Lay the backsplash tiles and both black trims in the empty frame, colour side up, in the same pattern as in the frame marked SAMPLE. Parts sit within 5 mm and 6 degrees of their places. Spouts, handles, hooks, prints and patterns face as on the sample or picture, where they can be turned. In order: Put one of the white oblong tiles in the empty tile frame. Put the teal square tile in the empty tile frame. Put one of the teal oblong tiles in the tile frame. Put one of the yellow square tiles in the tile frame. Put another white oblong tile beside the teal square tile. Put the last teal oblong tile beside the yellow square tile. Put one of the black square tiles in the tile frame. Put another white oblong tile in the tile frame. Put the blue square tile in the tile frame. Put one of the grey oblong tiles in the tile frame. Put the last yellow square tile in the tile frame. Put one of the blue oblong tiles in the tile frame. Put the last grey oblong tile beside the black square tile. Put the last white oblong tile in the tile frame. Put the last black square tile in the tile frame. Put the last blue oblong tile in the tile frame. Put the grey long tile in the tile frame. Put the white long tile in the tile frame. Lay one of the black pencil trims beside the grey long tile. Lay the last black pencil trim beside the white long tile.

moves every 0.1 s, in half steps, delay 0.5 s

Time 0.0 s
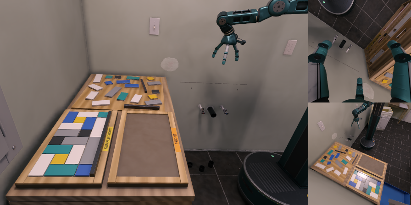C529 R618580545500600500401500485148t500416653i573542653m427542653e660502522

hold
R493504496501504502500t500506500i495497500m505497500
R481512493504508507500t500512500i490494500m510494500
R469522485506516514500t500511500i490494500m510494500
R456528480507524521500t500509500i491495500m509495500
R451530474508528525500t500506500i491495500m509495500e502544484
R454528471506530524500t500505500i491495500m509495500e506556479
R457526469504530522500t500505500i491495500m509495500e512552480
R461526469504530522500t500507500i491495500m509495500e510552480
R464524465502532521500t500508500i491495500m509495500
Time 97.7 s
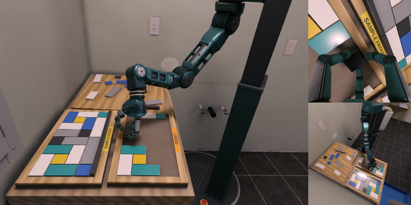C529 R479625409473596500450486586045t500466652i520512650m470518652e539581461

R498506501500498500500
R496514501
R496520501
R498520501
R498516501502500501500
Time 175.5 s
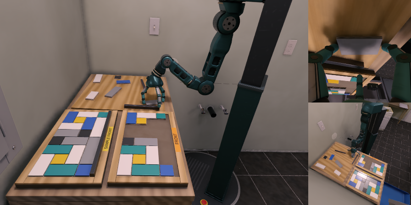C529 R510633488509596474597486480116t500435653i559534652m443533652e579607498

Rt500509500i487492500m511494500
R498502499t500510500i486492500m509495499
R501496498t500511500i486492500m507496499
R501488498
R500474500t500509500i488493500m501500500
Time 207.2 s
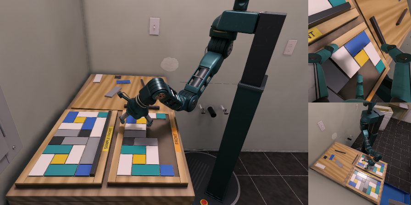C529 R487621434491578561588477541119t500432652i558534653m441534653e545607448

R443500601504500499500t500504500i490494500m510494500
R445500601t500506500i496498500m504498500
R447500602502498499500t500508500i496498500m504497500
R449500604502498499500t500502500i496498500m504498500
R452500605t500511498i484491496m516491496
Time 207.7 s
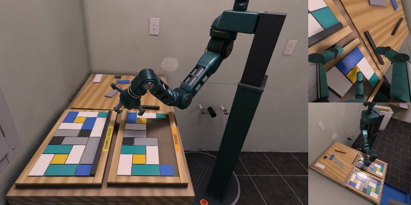C529 R477619450492578562587475542091t500445653i545526652m454527652e540607454

R454502606502500499500t500504500i499499500m501499500
R456502606504500499500t500501500i501501500m499500500
R458500607504498499500t500500501i507504502m494504502
R462500608502498499500
R464500608502500499500
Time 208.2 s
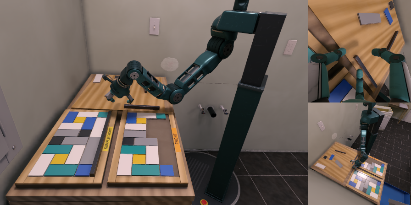C529 R463619476493576565587473542072t500452652i537521652m463521652e531608468

R465500611502500499500
R469500612502498499500
R473500613502498499500
R476500612
R478500612504500499500
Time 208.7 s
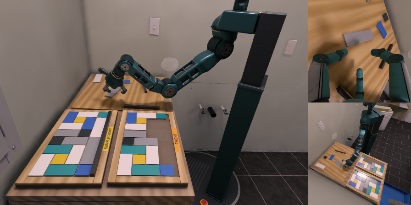C529 R452619503494574566586470541067t500458652i536521653m464521653e525607482

R479500613
R481500613504498499500
R485500614
R489502615502498499500
R492502614
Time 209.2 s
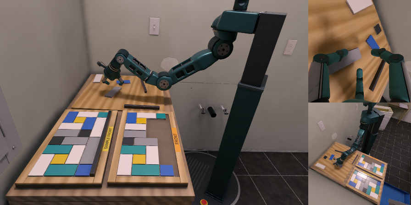C529 R444619532495573568585468541067t500458653i536521653m464521653e520603497

R494506614502500499500
R498510613504500499500
R501518608
R503524588502498501500
R501524563
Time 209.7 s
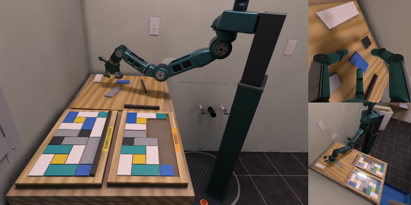C529 R439620561495571570585466541067t500458653i536521653m464521653e517596512

R500516529
hold
hold
R500498500
hold
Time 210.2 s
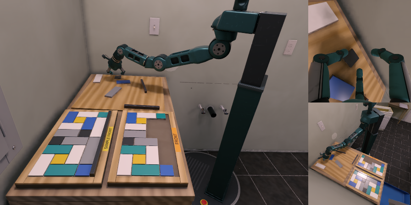C529 R439624587496570571584464540067t500458653i536521653m464521653e516586527

R501502502
R504514501501500498500
R505526504
R503530503
R502526501
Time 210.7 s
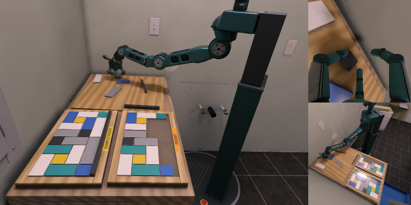C529 R439625590495570572584464540067t500458653i536521653m464521653e516584529

R500520500
R501514498t500503500i497498500m503498500
R501508498t500508500i492496500m508496500
Rt500512500i489494500m511494500
R501504498t500503500i498499500m502499500
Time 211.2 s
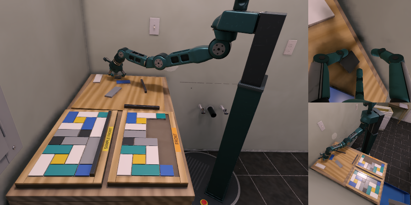C529 R439630590496570572584463540067t500458653i536521653m464521653e517585529

R501504498t500503499i495497498m505497498
Rt500504498i495497498m507496497
Rt500507498i493496498m509495497
hold
hold
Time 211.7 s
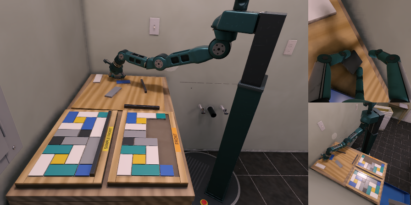C529 R439632590496569572584463540054t500465653i530517653m469518653e517585529

R501500498
R500494500e500492500
R500480500e500478500
R499462502e500462500
R500448500e500456500
R500442500e500454500
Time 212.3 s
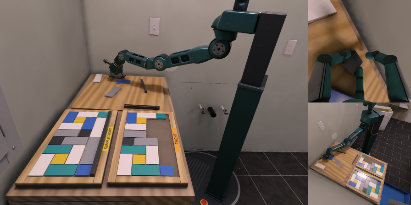C529 R439633590496569572584464540046t500466652i522513651m470517652e517586529

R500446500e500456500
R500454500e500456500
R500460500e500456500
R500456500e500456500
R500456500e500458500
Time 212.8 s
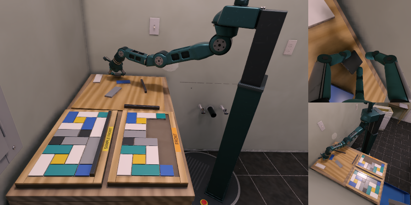C529 R439626590496570572584463540046t500466652i522513651m470517652e517580529

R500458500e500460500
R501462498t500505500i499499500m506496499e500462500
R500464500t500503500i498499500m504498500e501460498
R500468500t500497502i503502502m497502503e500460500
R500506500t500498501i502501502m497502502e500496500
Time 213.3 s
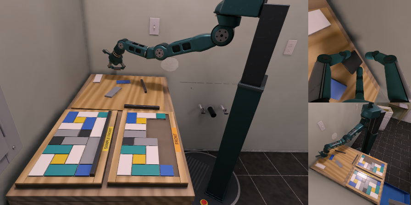C529 R439614590496570572584463540046t500466652i522513651m470517652e517568529

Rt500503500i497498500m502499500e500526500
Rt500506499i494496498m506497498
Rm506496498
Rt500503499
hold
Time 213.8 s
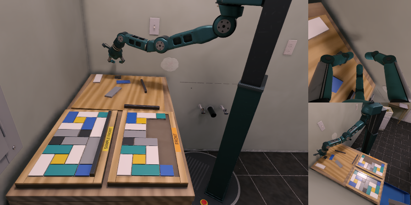C529 R439604590496569572584463540035t500473651i521512651m479512651e517558529

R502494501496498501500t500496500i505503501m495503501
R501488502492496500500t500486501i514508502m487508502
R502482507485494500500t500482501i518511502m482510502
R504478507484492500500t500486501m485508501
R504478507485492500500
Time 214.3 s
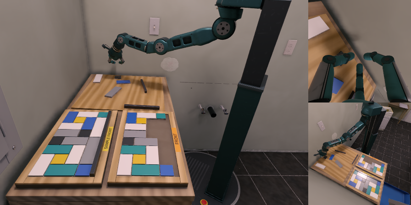C529 R439606590496570572584463540027t500476651i518510650m482511650e517561529

R503484505488494499500
R501492502
hold
hold
hold
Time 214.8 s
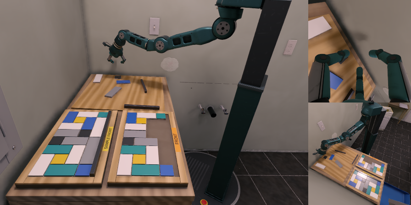C529 R440603590493575565582467546061t500460652i533519652m467519652e517559532

R500502500
R500510500e500510500
R500524500e500526500
R500540500e500542500
R500552500e500550500
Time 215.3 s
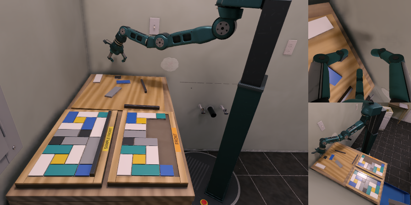C529 R440601591492579561581469550067t500458652i536521652m463521652e517556534

R500560500e502552501
R500556500e502550501
R500550500e500548500
R500546500e500548500
R500546500e500548500
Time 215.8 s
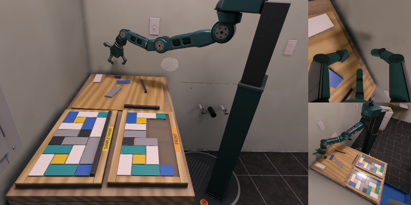C529 R440607591492579561581469550067t500458652i536521652m463521652e517561534

R500538500e500546500
R500522500e500532500
hold
hold
hold
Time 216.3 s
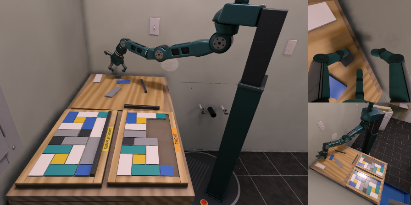C529 R440621591492579561581469550067t500458652i536521652m463521652e517573534

hold
hold
R496516501500502500500
R494530500500504500500
R496534499
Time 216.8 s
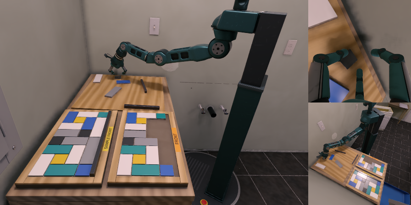C529 R440625591492579561581469550067t500458652i536521652m463521652e517580534

R498526499
R500520500
R500512500t500503500i498499500m502499500
R500508500t500508500i493496500m507496500
R501506498t500512500i490494500m510494500
R501506498t500511500i490494500m510494500
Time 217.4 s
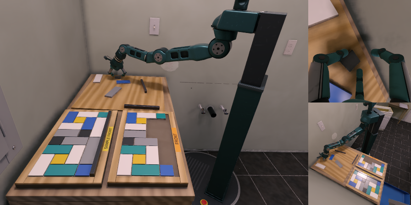C529 R439630591493579561582469549067t500458652i536521652m463521652e516577534

R501504498t500501499i498499499m502499499
Rt500503498i497498498m506497498
R501506498
R501504498t500507499i495497499m509495498
hold
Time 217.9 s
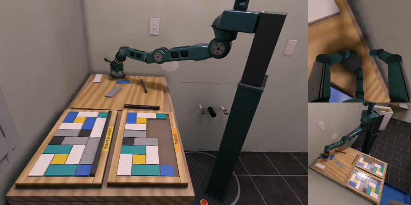C529 R439633591493579561582469549055t500465652i531518652m468518652e516577534

hold
hold
R500496500e500490500
R500482500e500476500
R500464500e500462500
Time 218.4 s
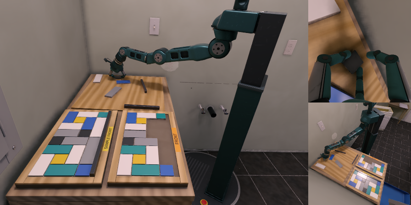C529 R439633590493579561582469549048t500466652i524514651m470518652e516578534

R500448500e500454500
R502438501e500454500
R502444501e500456500
R500450500e500454500
R500454500e500454500
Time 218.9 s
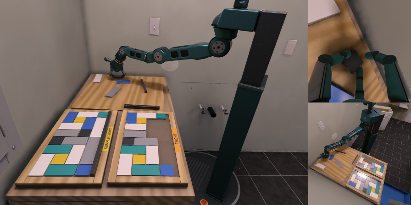C529 R439631590493579561582469549046t500466653i521512650m470518653e516576534

R500452500e500454500
R500452500e500452500
R500456500e500454500
R500458500e500456500
R501466498e500456500
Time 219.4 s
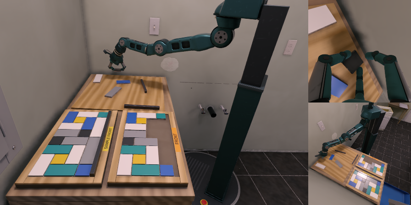C529 R439617590493579561582469549046t500466653i521512650m470518653e516565534

R500478500e500462500
Re500482500
hold
R500500500
hold
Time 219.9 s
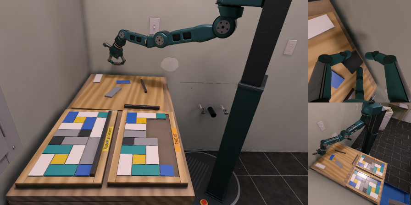C529 R439605590493579561582469549046t500466653i521512650m470518653e516553534

hold
R507500481500496500500
R514502462500490500500
R523510438500484500500
R530508421500480500500
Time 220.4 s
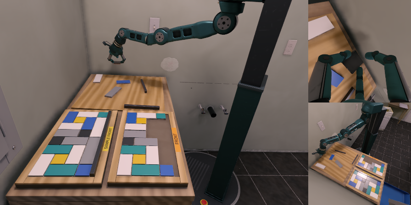C529 R439604590493579561582469549046t500466653i521512650m470518653e516549534

R537512404500478500500
R539510397500476500500
R540512391500474500500
R541512389501472498500
R543512389501472498500
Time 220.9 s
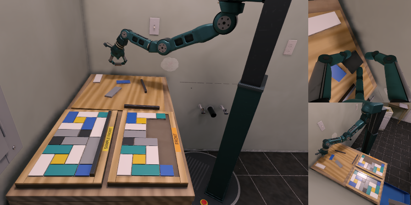C529 R442605581488579560577469555046t500466653i521512650m470518653e521562530

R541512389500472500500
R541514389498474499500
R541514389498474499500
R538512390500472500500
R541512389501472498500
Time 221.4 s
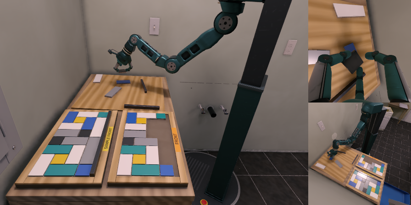C529 R453608555474579556563469571046t500466653i521512650m470518653e534584517

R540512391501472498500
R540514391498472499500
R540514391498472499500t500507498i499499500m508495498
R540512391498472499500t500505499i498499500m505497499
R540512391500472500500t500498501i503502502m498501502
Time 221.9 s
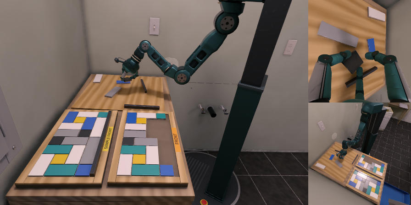C529 R463611526461578548544469585046t500466653i521512650m470518653e547596505

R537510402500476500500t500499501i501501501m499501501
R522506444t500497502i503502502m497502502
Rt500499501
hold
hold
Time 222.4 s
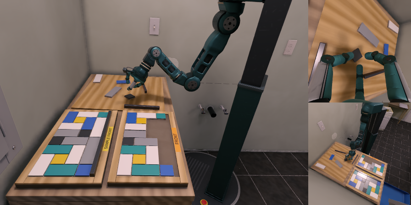C529 R474615498451579537521469593032t500475651i520512650m479512650e559602496

R494504513497502495500t500495500i505503500m495503500
R489510526492506492500t500490500i510506500m491505500
R482516545487512486500t500487500i512507500m488507500
R475520560484514481500
R471518567483516479500
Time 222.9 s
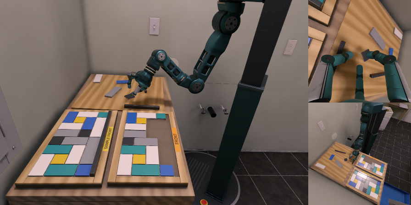C529 R478616488448579533514469594039t500472653i524514653m476514653e563604493

R471518567483516479500
R472520565483516479500
R474522563482516481500
R479524552486514484500
R485524539491510487500
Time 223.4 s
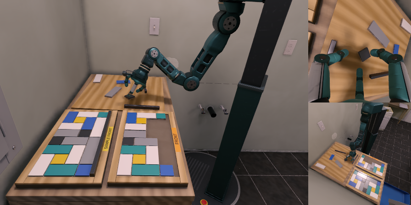C529 R474619498460587530518476595066t500459653i535520653m464521653e557602496

R492514521
R496504507498502499500
hold
R501500498500500500500
R500502500
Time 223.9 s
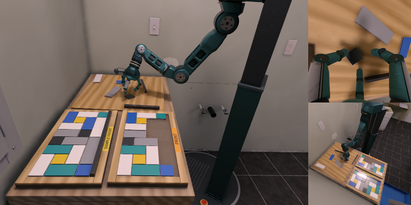C529 R468625512478595522527485595068t500458653i536521653m463521653e545595505

R502516501
R502528501500502500500
R502532499
R500528500
R500520500
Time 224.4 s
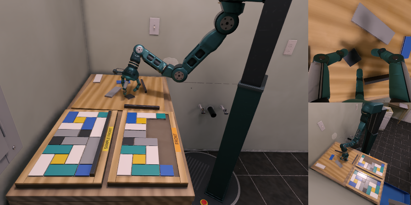C529 R467627514481596520529486595068t500458653i536521653m463521653e543594507

R500514500t500503500i497498500m503498500
R502506499t500509500i492496500m508496500
R502504499t500512500i489494500m511494500
R503504497t500511500i490494500m510494500
Rt500502499i497498499m503498499
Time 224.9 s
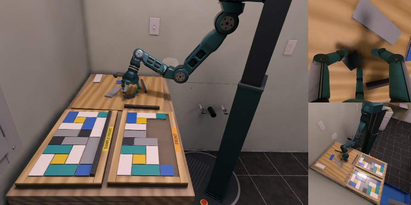C529 R468632514482596520530486594068t500458653i536521653m463521653e545595506

Rt500503497i497498497m506497497
hold
Rt500509498i495497498m510494497
Rm509495498
hold
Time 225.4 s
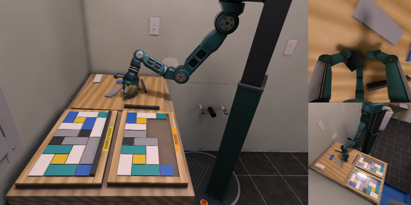C529 R468634514481596520530486594050t500466654i526515653m469518653e546595506

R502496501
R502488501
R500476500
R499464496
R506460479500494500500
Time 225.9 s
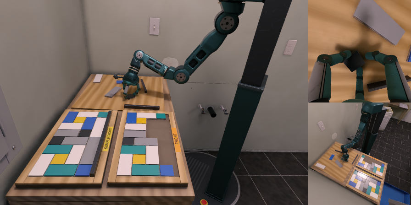C529 R468634514481596520530486594046t500467652i521512650m470518652e546595506

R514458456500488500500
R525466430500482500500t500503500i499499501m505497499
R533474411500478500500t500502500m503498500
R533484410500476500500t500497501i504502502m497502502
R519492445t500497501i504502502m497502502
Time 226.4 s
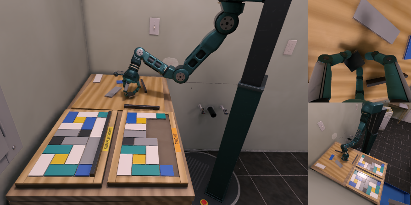C529 R468629513481596520530486595042t500469652i521512650m471516652e545595506

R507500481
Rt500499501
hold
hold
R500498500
